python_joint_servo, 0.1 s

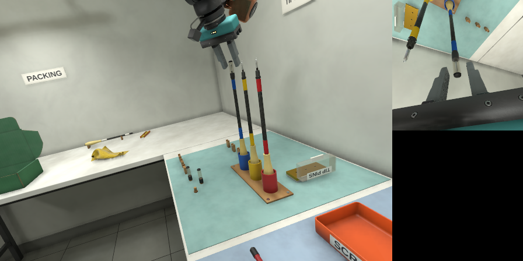R joints -32 -2 90 -1 66 2, 637 354 1096, 38 22 -90, -51 86 0, 32. Base. Camera 293 -201 1092, 31 91 -28, 91 -37 -20
arm.servo_j([-0.555, -0.027, 1.565, -0.014, 1.146, 0.027])
arm.gripper.move(0.032)
base.move(0.000, 0.000, 0.000)

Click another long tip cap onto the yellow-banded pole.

arm.servo_j([-0.580, -0.053, 1.537, -0.020, 1.200, 0.039])
